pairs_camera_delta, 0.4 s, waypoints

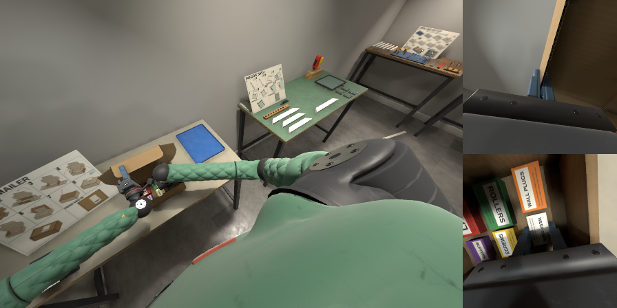R -352 181 904, -16 43 89, 81 -46 37, 34. L -505 67 717, -57 -77 28, -16 43 89, 2. Base. Camera 844, 1 -62 -79

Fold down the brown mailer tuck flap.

R: position x=+1 y=+2 z=+3 rotation rx=+0.0 ry=+0.1 rz=+0.0 grip=-9 | L: position x=+0 y=-9 z=-13 rotation rx=-20.2 ry=+11.7 rz=-10.1 grip=-2 | base forward=+0 left=+0 turn_left=+0.0
